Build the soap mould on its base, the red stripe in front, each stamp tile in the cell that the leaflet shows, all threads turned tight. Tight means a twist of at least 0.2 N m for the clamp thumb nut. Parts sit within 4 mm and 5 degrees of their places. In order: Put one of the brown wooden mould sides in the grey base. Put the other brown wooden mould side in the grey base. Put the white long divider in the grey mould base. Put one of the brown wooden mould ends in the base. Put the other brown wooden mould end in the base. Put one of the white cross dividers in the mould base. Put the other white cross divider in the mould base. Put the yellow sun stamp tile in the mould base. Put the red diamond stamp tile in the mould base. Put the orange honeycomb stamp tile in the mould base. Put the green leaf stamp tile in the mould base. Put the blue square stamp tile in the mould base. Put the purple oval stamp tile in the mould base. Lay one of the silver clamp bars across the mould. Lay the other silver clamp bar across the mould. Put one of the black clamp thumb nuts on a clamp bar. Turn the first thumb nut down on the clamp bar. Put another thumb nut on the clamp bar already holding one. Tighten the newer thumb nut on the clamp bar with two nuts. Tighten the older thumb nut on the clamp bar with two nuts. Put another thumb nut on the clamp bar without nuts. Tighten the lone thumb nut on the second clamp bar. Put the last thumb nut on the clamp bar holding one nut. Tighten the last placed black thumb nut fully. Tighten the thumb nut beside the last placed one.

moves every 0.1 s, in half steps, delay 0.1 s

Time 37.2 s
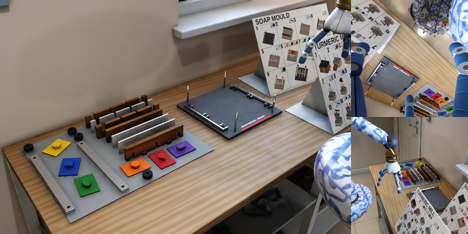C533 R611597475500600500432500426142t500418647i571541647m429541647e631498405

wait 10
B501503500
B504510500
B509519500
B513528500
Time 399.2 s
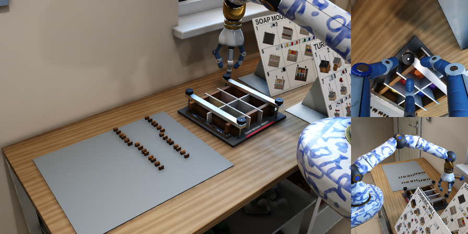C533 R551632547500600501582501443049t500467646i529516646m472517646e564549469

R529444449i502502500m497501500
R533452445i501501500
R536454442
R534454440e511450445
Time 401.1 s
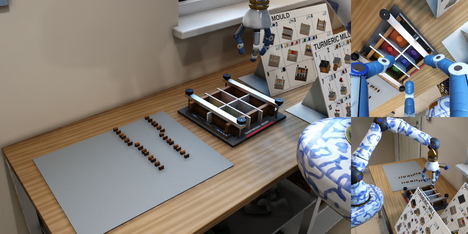C533 R565611523500600501582500443058t500463647i532518647m468518646e571523445

done
